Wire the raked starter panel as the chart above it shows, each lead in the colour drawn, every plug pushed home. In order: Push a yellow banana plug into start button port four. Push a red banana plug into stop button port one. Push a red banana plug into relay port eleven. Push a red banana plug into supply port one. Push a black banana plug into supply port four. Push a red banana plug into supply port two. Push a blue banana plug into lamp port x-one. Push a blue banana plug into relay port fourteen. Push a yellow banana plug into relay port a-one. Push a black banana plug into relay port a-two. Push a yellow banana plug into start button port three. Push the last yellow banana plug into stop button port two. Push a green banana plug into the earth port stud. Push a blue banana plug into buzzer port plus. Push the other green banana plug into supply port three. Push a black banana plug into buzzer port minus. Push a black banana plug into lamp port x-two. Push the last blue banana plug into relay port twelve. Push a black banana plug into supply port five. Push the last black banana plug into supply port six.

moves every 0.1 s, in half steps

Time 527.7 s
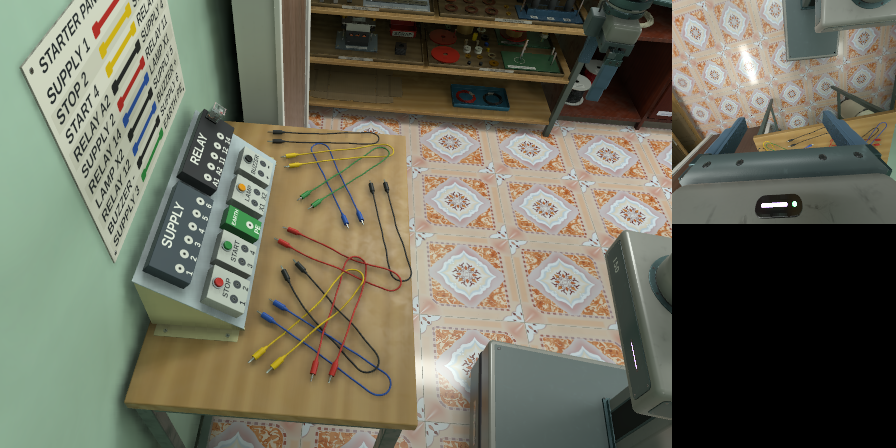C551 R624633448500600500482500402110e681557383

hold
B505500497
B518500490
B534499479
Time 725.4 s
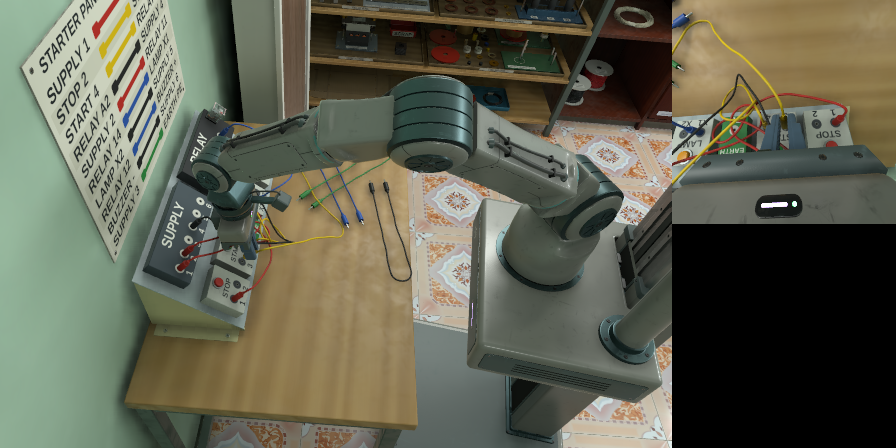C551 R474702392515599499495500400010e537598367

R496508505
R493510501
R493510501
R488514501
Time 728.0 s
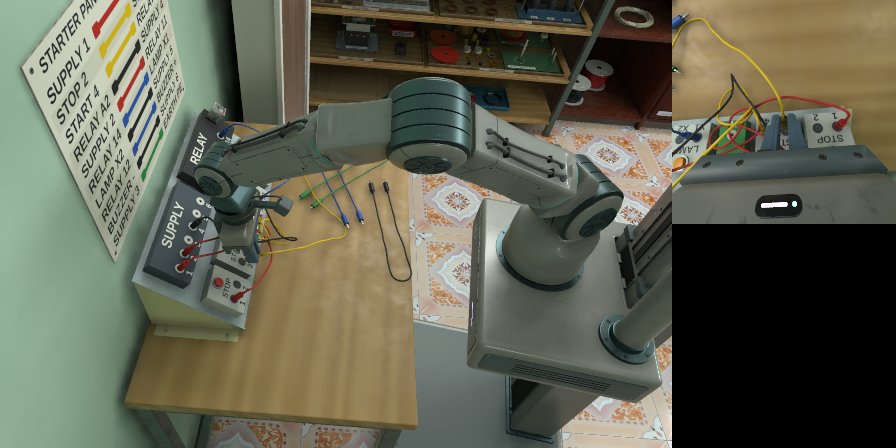C551 R475705391516599499494500400010e536599367

R493508501
R490510502
R500500500
hold
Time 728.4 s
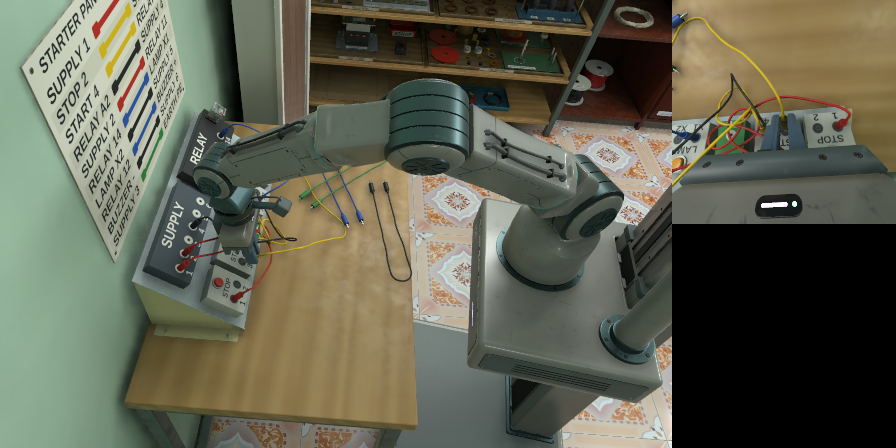C551 R475705391516599499494500400010e536599367

R500498500
hold
hold
hold
R497498501
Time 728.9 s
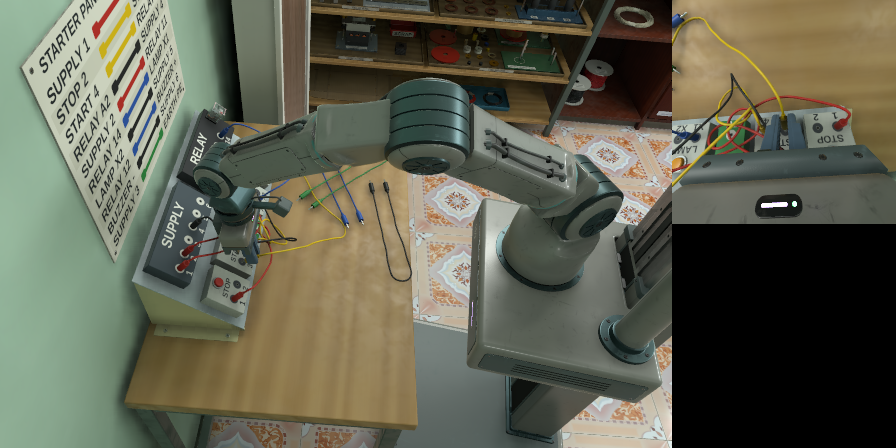C551 R475705391516599499494500400010e536599367

hold
R493496501
R490494502
R488494501
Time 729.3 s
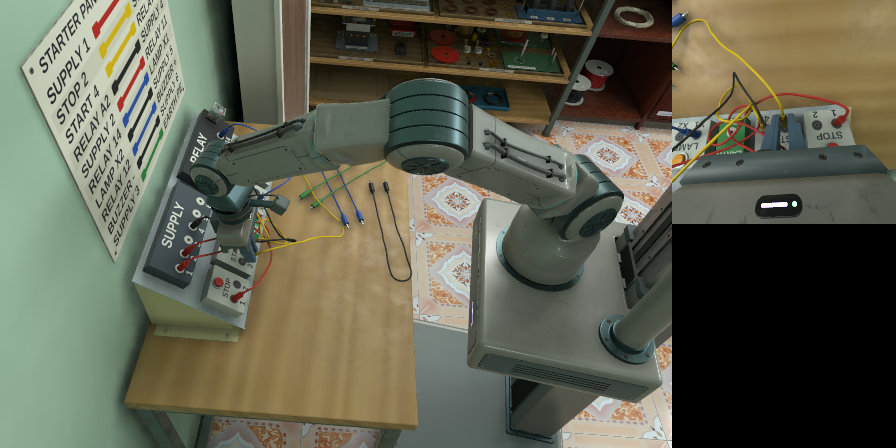C551 R474704391516599499494500400010e536599367

R488496501
hold
hold
hold
hold
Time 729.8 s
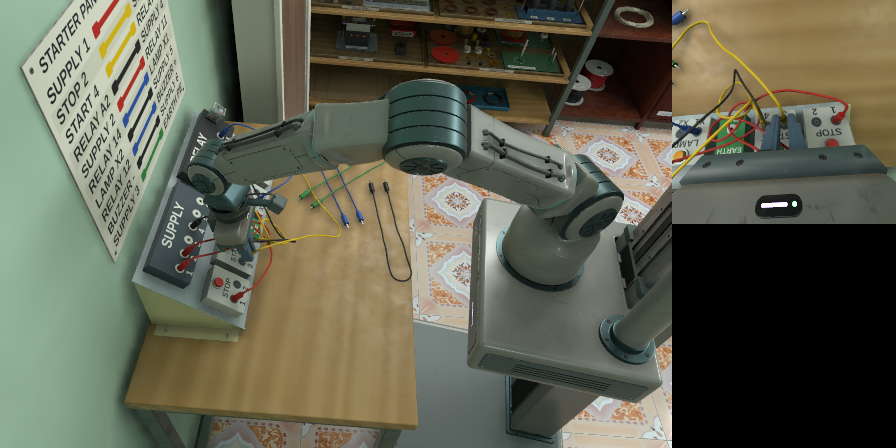C551 R473703391516599499494500400010e535600368

R496502503
R493506501
R490510502
R490512502
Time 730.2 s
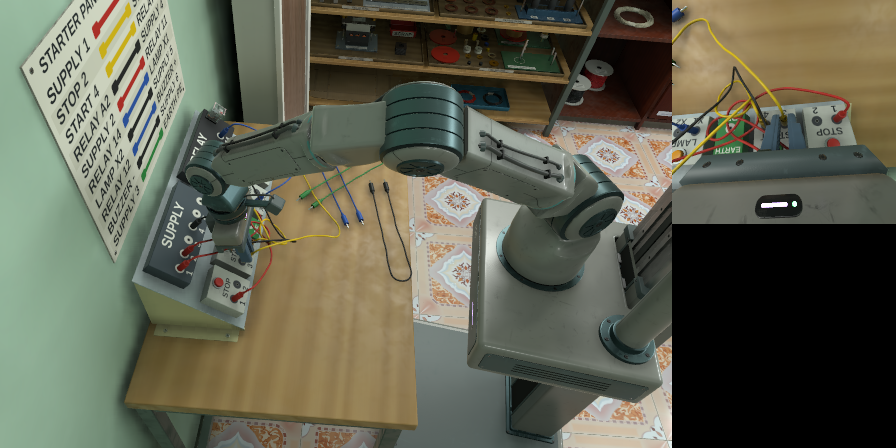C551 R472704391516599499494500400010e535601368

R490512502
hold
hold
R497502501
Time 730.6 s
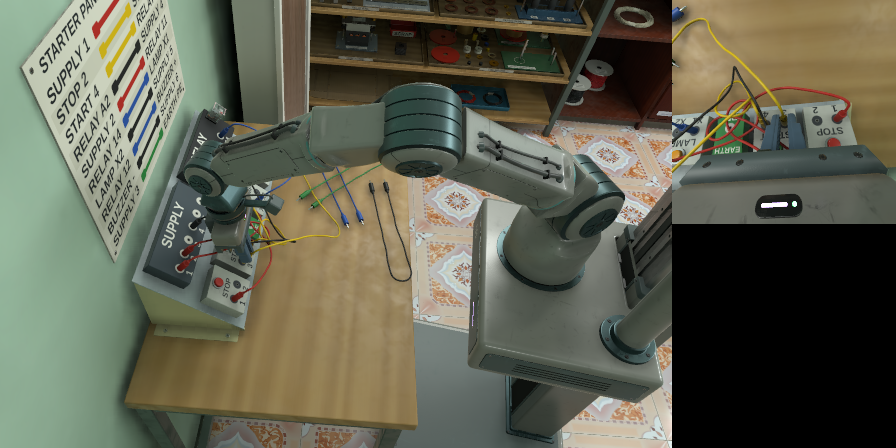C551 R472704391517599499494500400010e534601368

hold
hold
R497502501500500500500
hold
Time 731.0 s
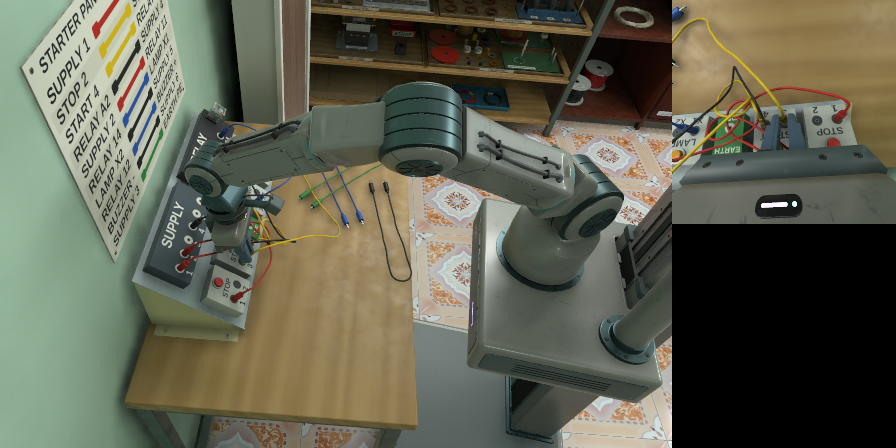C551 R472704391517599499494500400010e534601368

hold
R497504501501500503500
R497506501
R496508503
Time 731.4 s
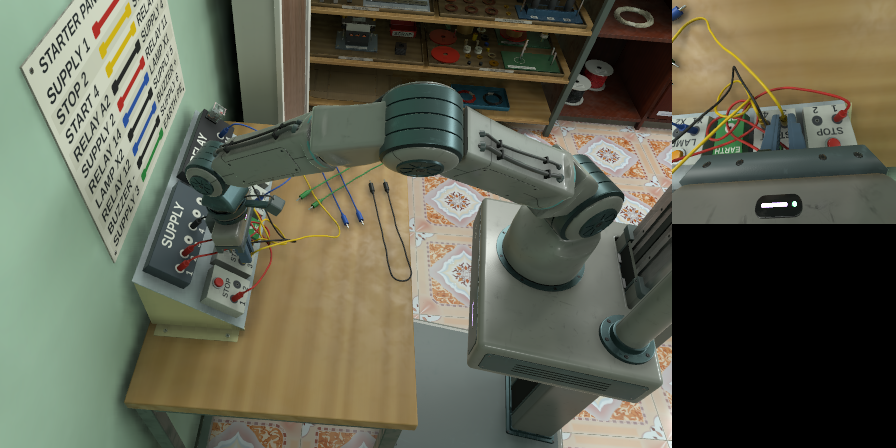C551 R472704391516599499494500400010e534601368

R492512503
R490516502
R488520503
R488520503
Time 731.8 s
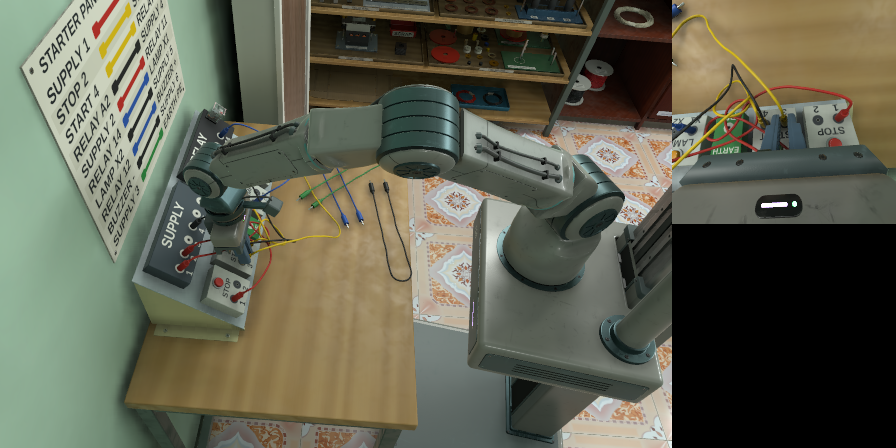C551 R472705391517599499494500400010e533602368

R488518501
hold
hold
hold
R495508502
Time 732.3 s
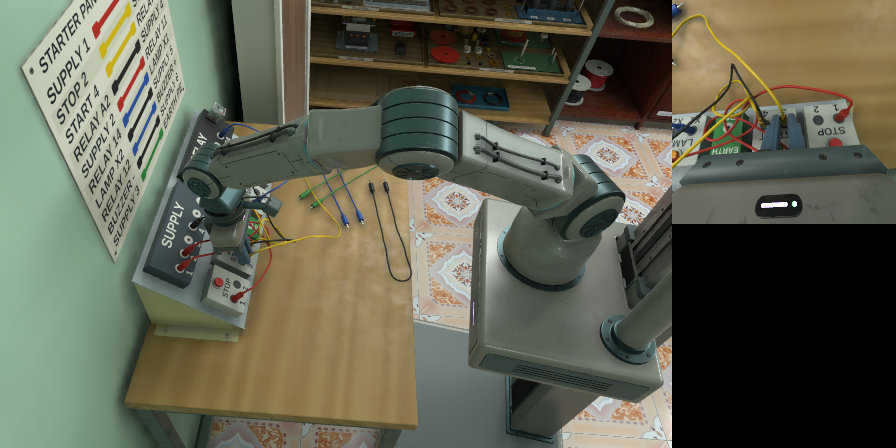C551 R472706391517599499494500400010e533603368

R501502503501498503511
R502500501
R502500501500500500500
hold
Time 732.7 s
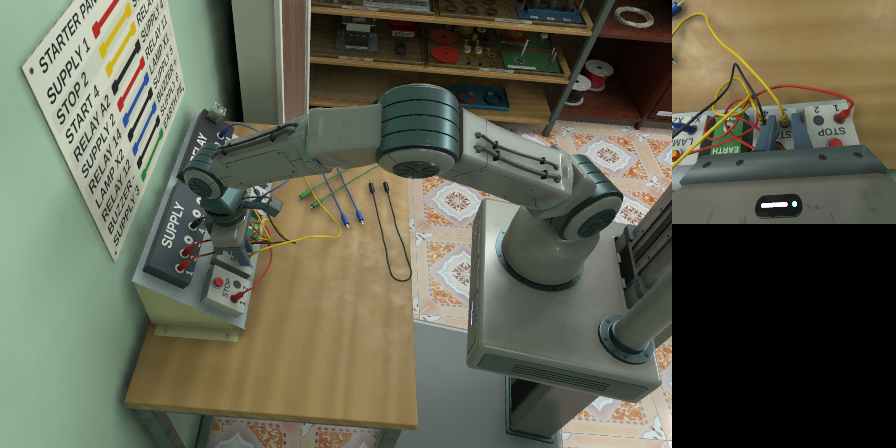C551 R472706391516599500495500400021e534602368

R502496501
R504474500
R506446501
R506418501
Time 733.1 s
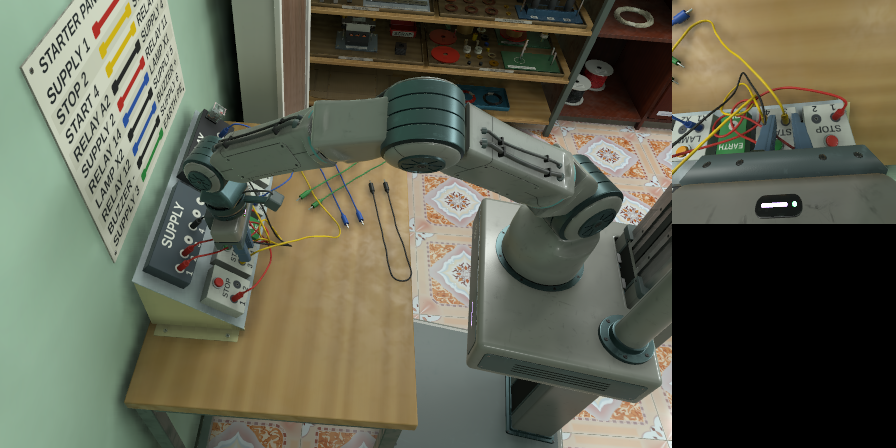C551 R472700391516599500495500400021e536599369

R509402500
R514398509499506502500e540450504
R520408523500512504500
R528442553501522507500
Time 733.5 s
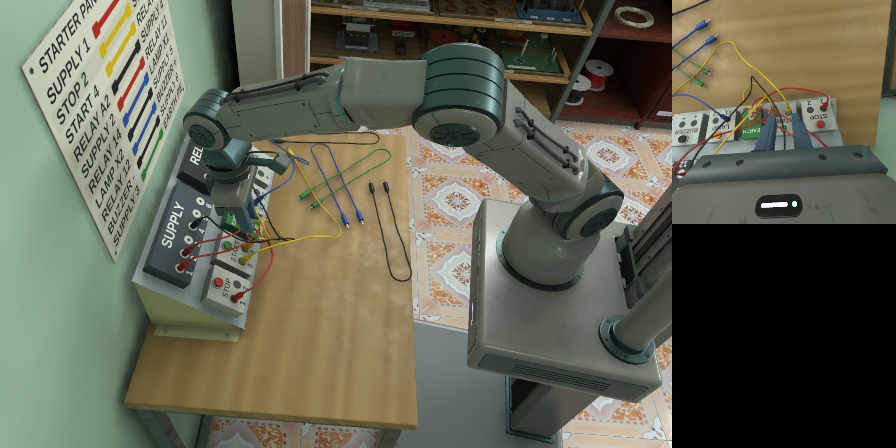C551 R475679394514599499490500400021e544588370

R534474583503532512500
R535494599503534517500
R537498600505530518500
R536500601507528519500e526474524
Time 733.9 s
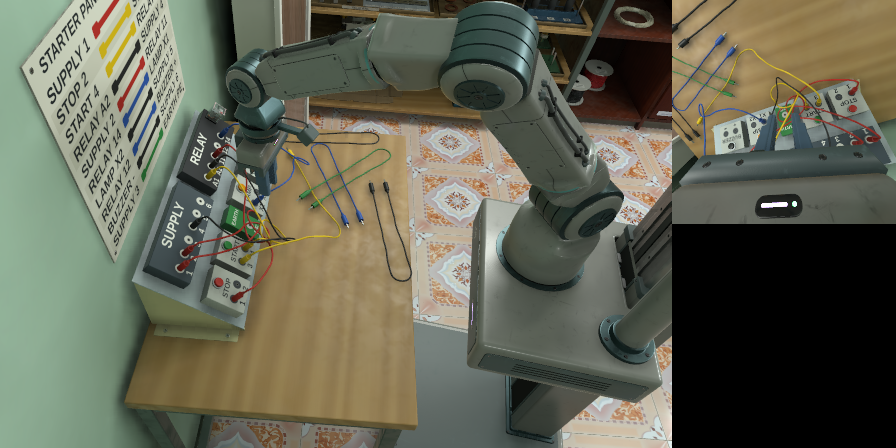C551 R482676413503600499468500405021e551579377

R536500601508526520500
R536502601511526519500
R536502601513526519500
R536506601513524519500
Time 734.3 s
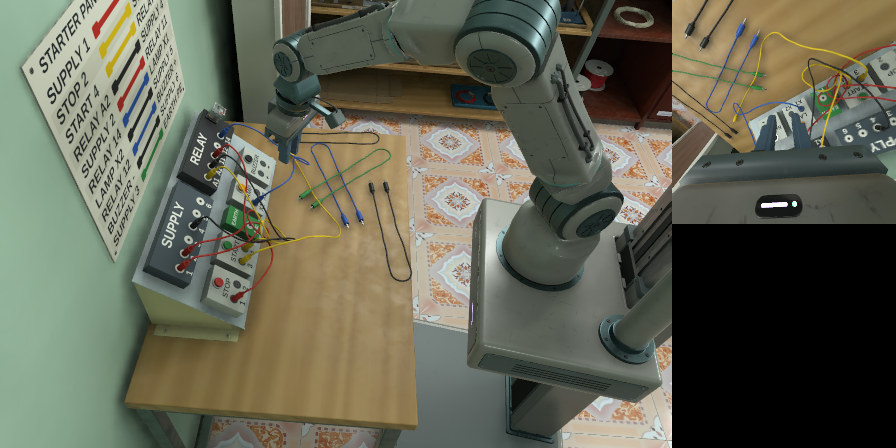C551 R490676435489599507450501414021e556575382

R537512600513524519500
R536522601515524520500e502496528
R535530599517524519500
R534538596519524520500
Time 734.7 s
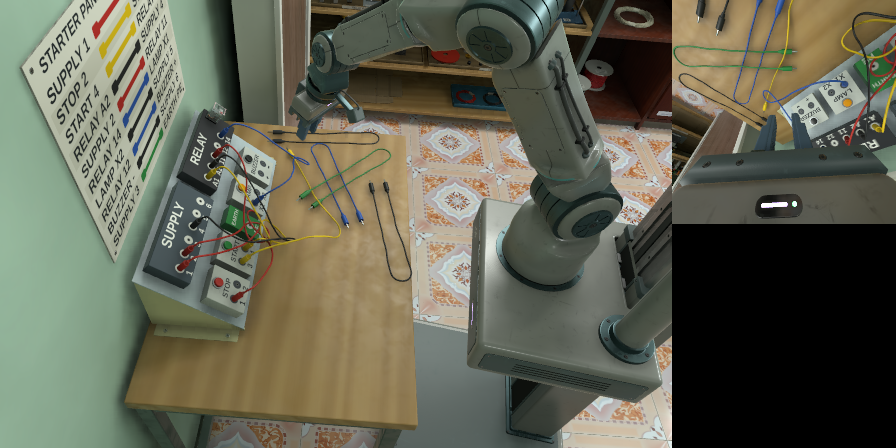C551 R497681457477595521435500424021e557574389

R532544591519522520500
R528546576517518515500
R521544559515516511500
R518544551515516511500
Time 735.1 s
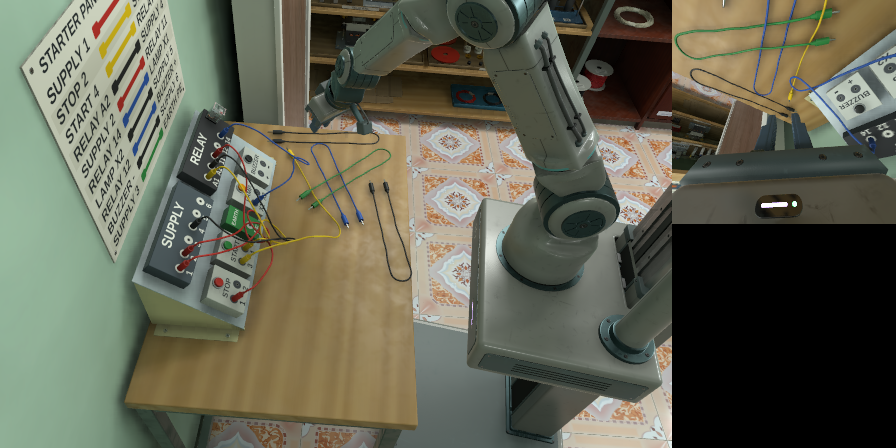C551 R502689472470589534425501433021e556575403

R520542545513514511500
R517540539512512508500
R512536535512510508500
R509540531514510509500
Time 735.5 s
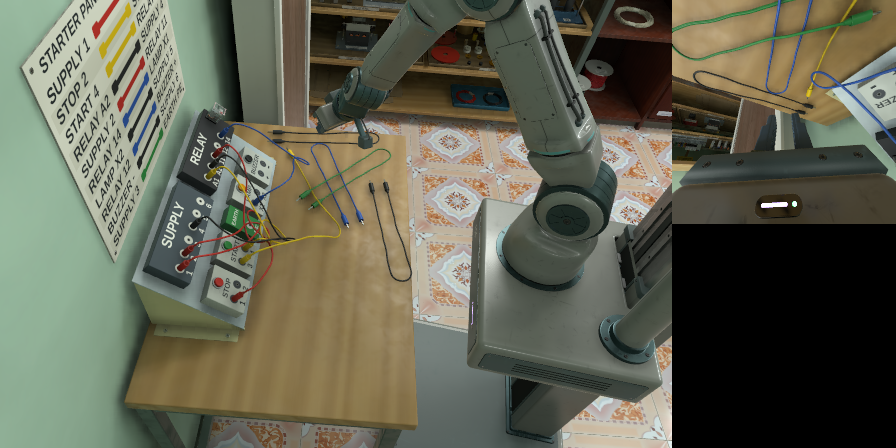C551 R506699482468582547418501442021e561577423

R511558541517514510500
R508576544520516514500
R475570525518514513500
R439550502514510509500
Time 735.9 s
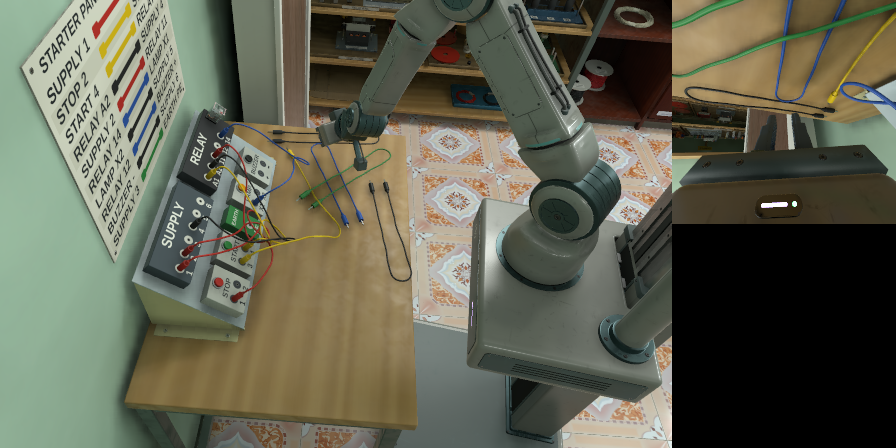C551 R506713491467572561412500452021e557589439

R424530483
R426514478
R444504482
R459502485
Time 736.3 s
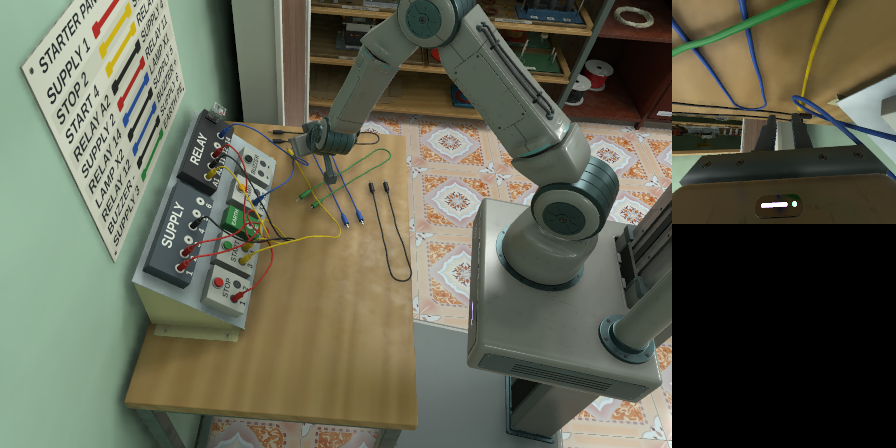C551 R491717487467570563411501454021e546597434

R477502493
R492500498
hold
hold
hold
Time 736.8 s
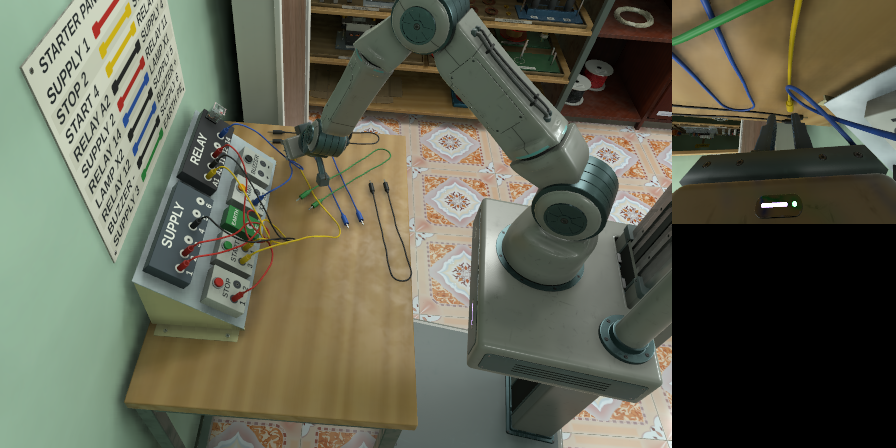C551 R488718486467570563411501453021e544598432

hold
R496502498
R493506497
R492508494
R492506494
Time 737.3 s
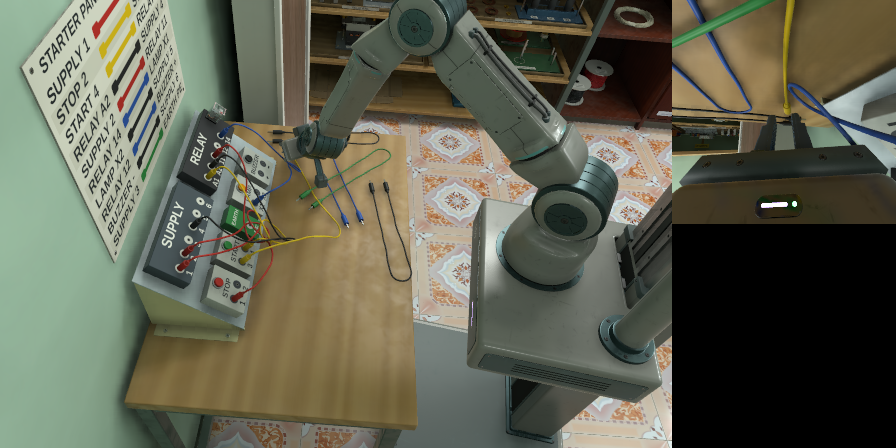C551 R487719485467570563412501453021e543599432

R494506495
R496508498
R500510500
R500512500
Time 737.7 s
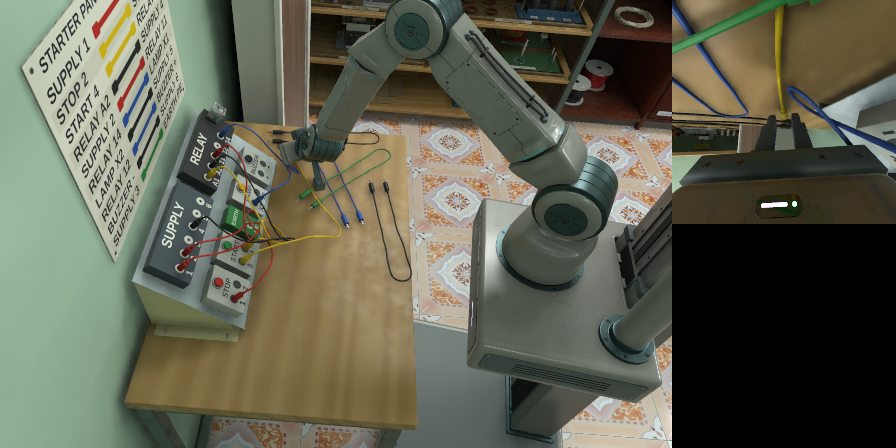C551 R486720484467570563412501453021e542600432

R500512500
R500512500
R502512501
R502510501
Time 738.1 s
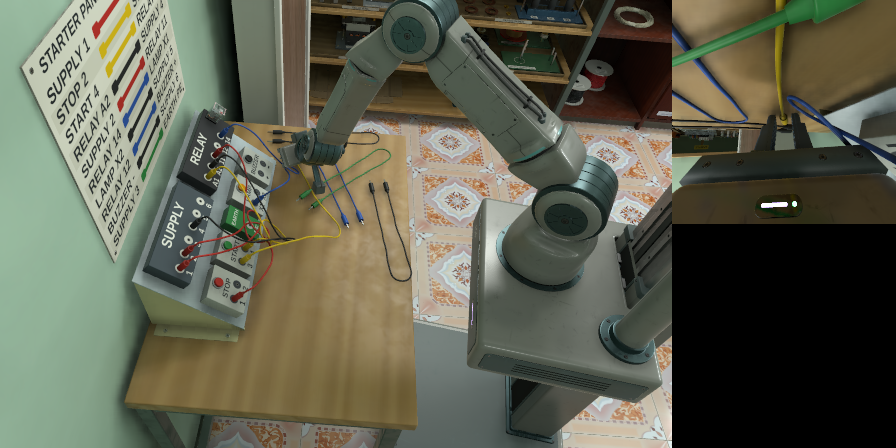C551 R486723484467570563411500454021e541602433

R500500500
hold
hold
hold
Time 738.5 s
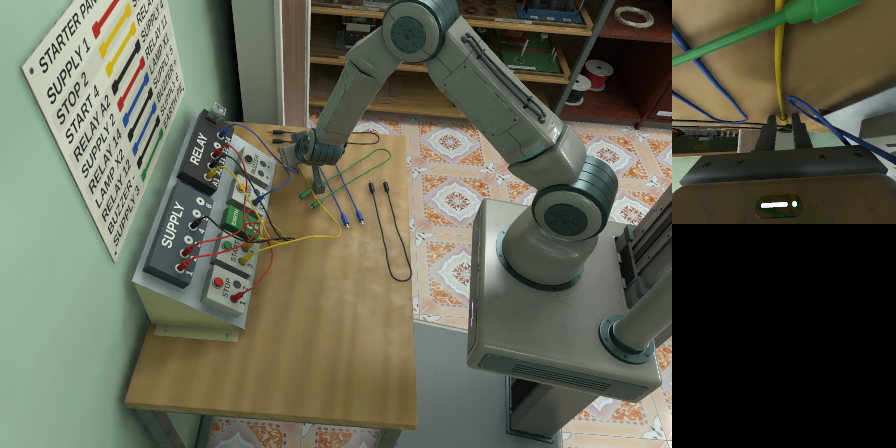C551 R486723484467570563411500453021e541602433

hold
hold
R502500501500500500479
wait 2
R499500502
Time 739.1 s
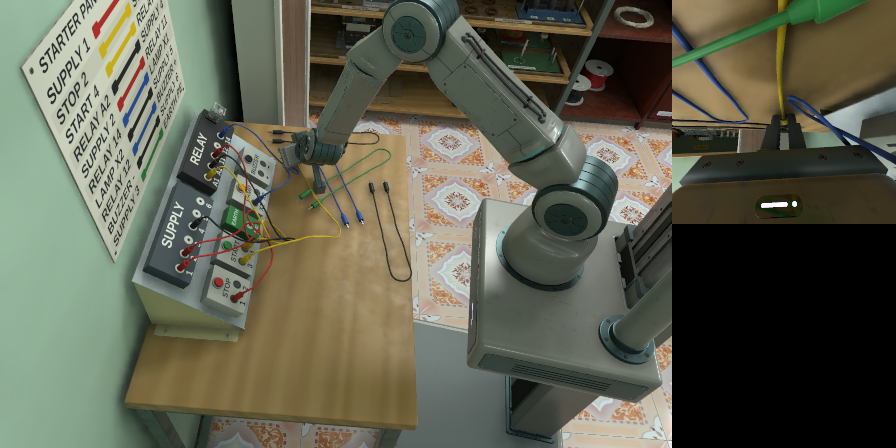C551 R486723484467570563412500453010e541602433

hold
hold
R521484503
R543466507497500501500
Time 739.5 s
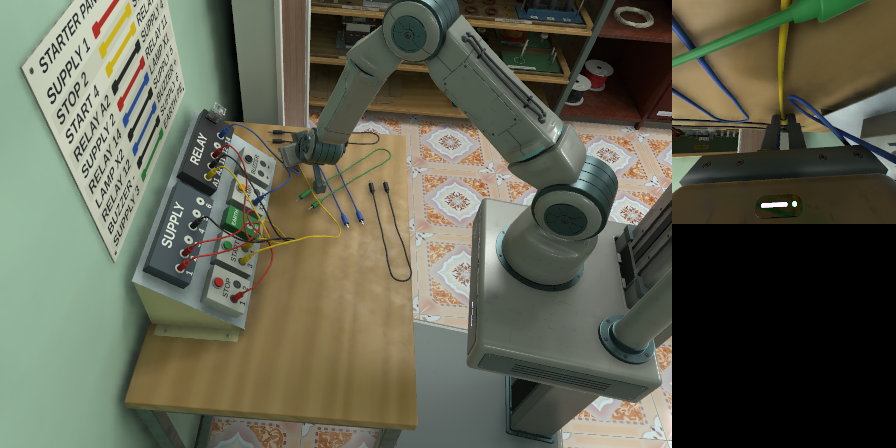C551 R488722484467570563412501453010e542600433

R568454510
R581450508
R564432491495494497500
R539416470488488492500
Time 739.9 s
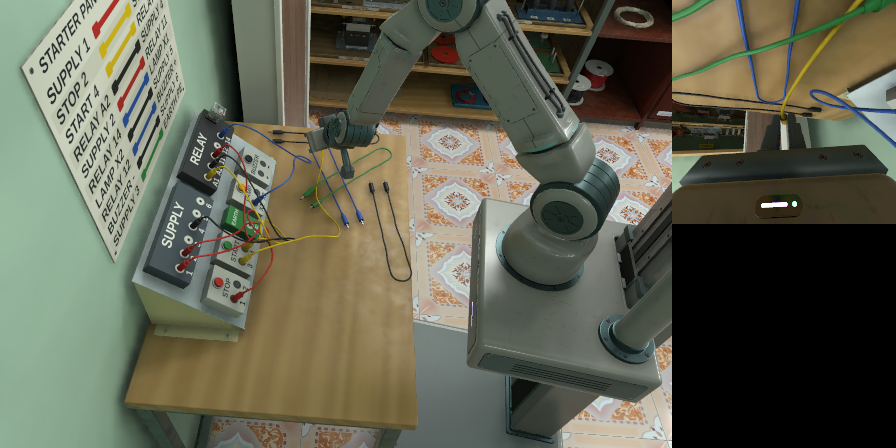C551 R502710485466572561412499452010e555587433

R517416451482484487500
R505428438478482485500
R496448447481484489500e518458416
R495468464488488492500e502480436
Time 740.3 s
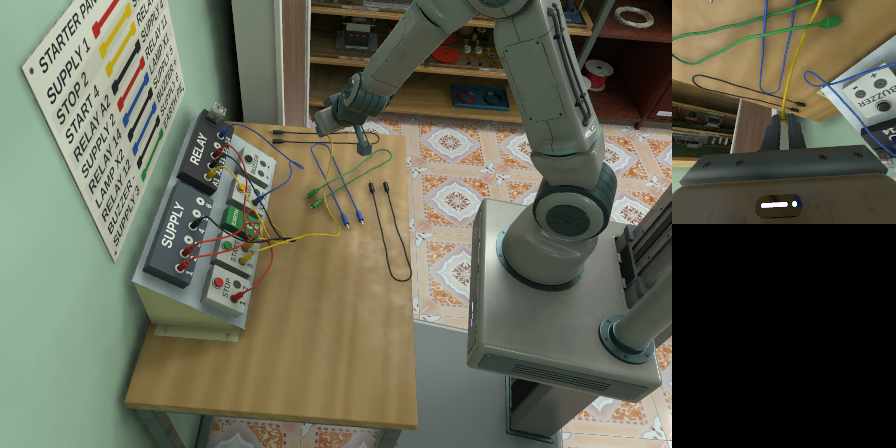C551 R505694474466582546419500441010e564573416

R496488476492492494500e481496438
R497492479494494495500
R493482477495494497500
R493478477496494498500
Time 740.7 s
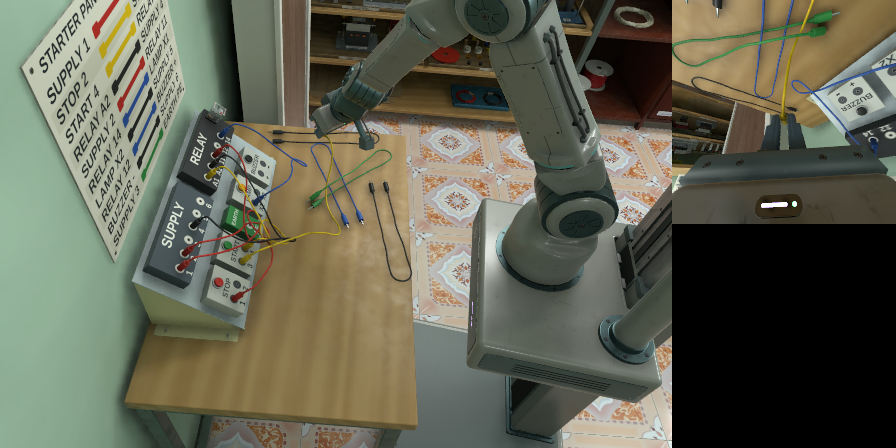C551 R504691469467585540422499437010e558573400

R498482481495494496500
R500486482495494496500
R498484472494494495500
R494472444489488490500
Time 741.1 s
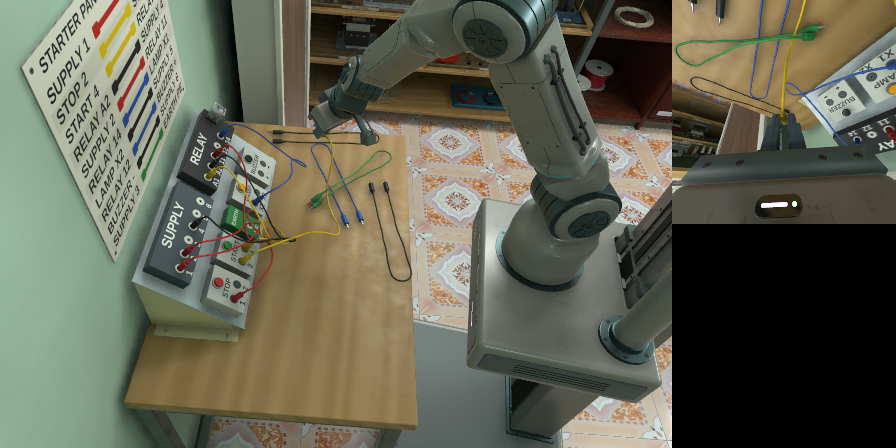C551 R504688465468587536425500434010e557574391

R489462413484478483500
R486462396483476481500
R484470395483476481500e516498439
R478478392484476481500e512502448
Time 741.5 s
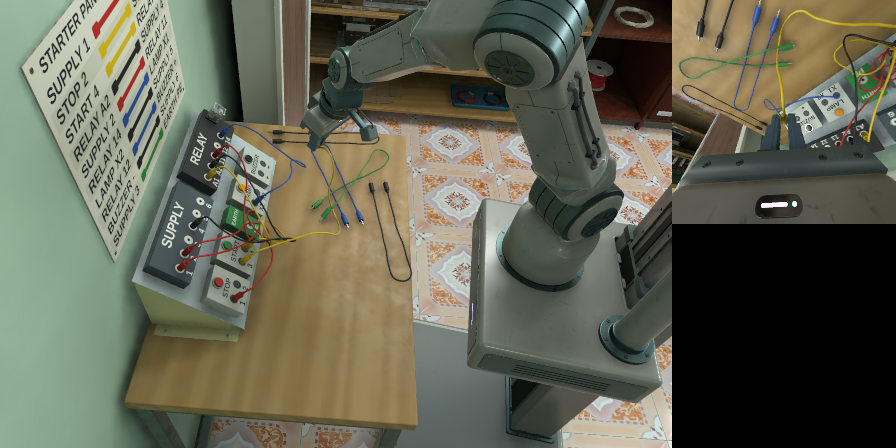C551 R501680444475595520438500422010e560573376

R475486390485476480500e507506457
R474492392487476481500e503510461
R471496393489474481500e497512465
R469500392489474481500e493516468
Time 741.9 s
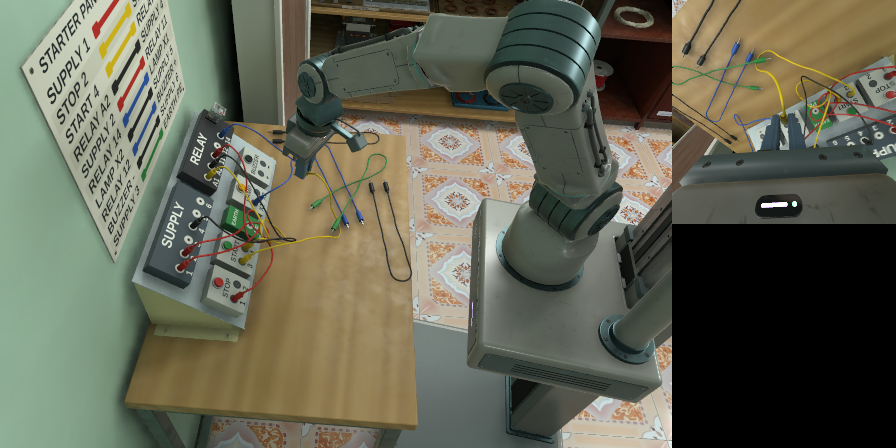C551 R496677420487599507453501412010e561575367

R467502393491476482500e488520470
R463506396493474483500e482524469
R462508398492472485500e477528469
R459512401494470484500
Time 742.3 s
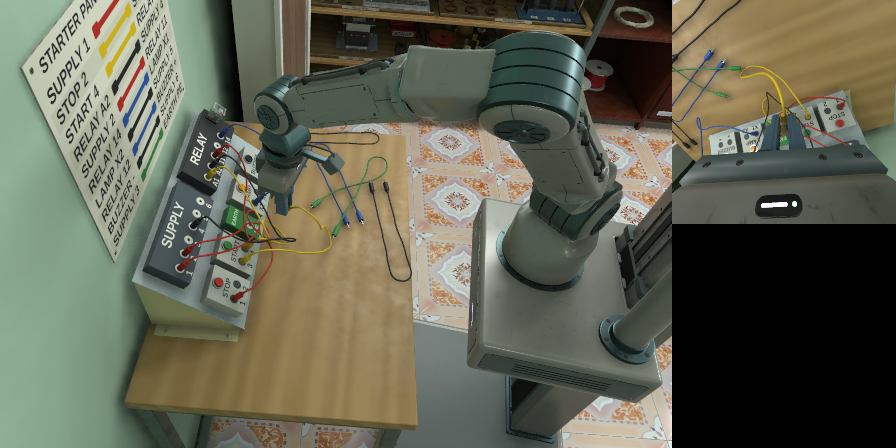C551 R488678397500600500471500404010e558580360

R455516403496470485500
R450532419497472488500
R450548438497474492500
R456562466497484496500
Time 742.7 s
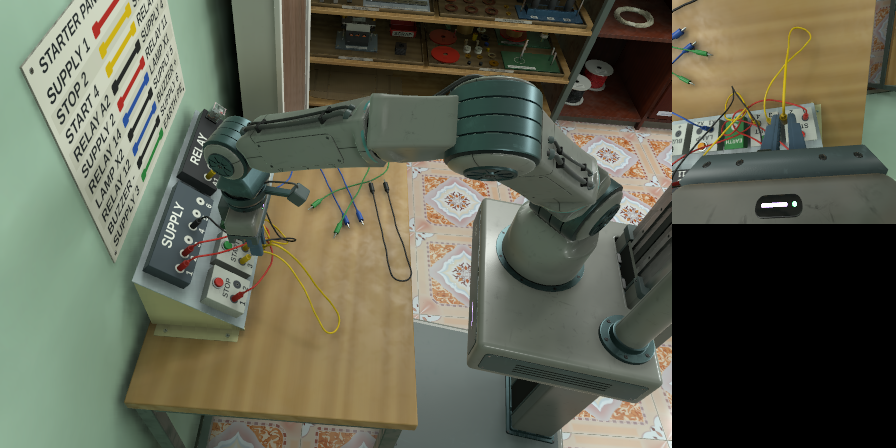C551 R478685379510600500492500400010e549590355

R468566489498494499500e460550492
R478556500
R483540503
R492520503
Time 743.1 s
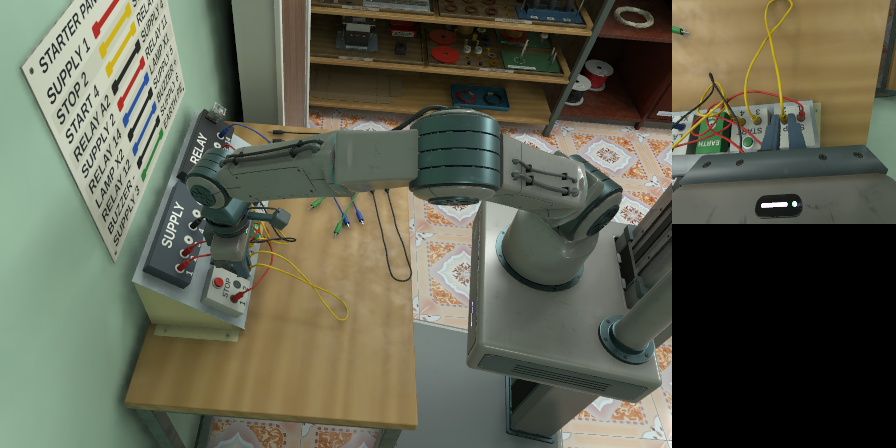C551 R473697378510599499495500400010e542599354

hold
hold
hold
hold
R502504501
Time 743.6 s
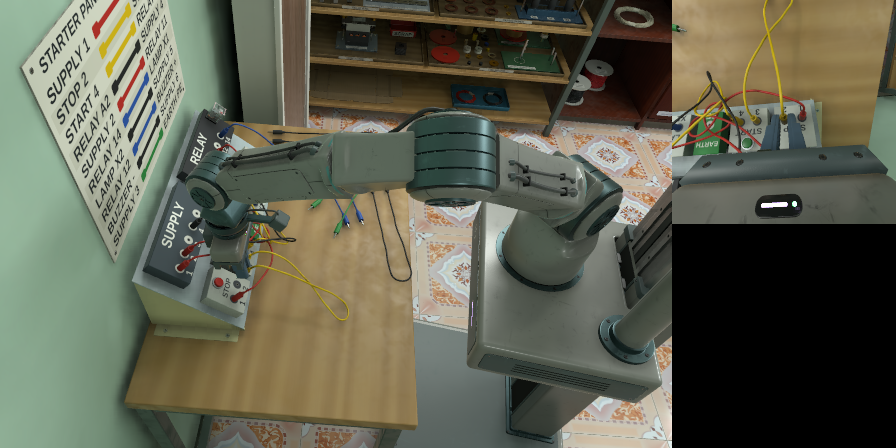C551 R473698378510599499495499400010e541599354

R502508501
R503510499
R503510499
R504512500
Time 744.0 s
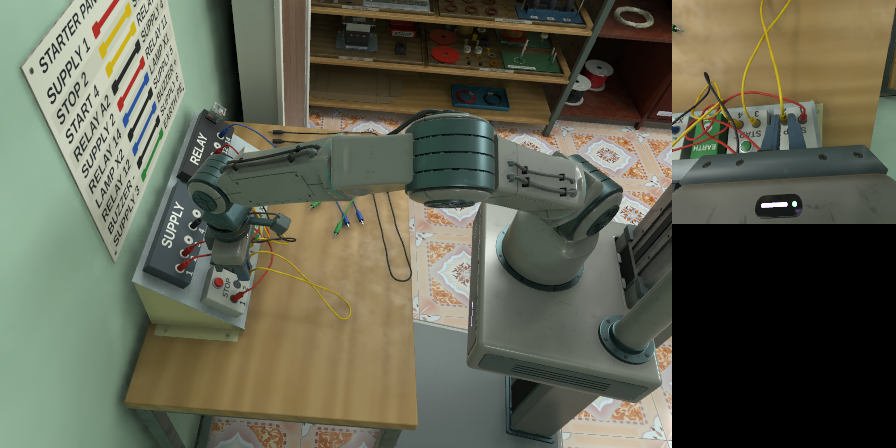C551 R473700378510599499495499400010e541600354

R504512502
R499510502
R495510502
R493510501
